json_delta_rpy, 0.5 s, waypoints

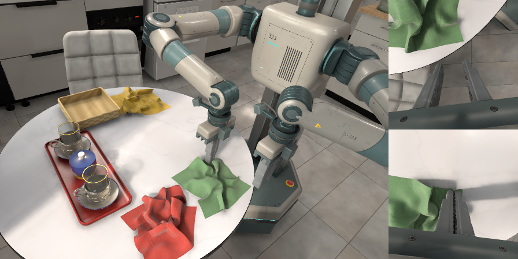R 530 55 748, 0 0 -100, -100 0 0, 2. L 535 253 833, 0 -1 -100, -100 0 0, 38. Camera 1058 428 1409, -58 -50 -64, -72 69 11

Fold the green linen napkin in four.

{"right": {"position": {"x": -0.5, "y": -10.9, "z": 15.2}, "rotation": {"roll": 0.1, "pitch": 0.1, "yaw": 0.0}, "grip": 0.00}, "left": {"position": {"x": -0.2, "y": -21.2, "z": -25.0}, "rotation": {"roll": 0.4, "pitch": 0.2, "yaw": 0.0}}}
